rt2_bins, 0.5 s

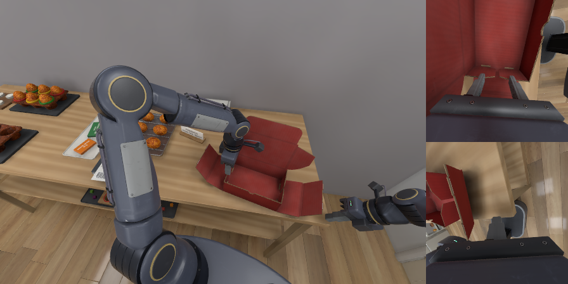R 388 -262 904, 0 47 -88, 0 -88 -47, 0. L 434 115 944, 1 0 -100, -100 0 -1, 54. Base. Camera 45 29 1528, 61 25 -75, 38 -93 0

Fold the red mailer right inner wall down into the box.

0 124 148 128 152 129 124 162 128 128 128 128 128 128 130 128 128 128
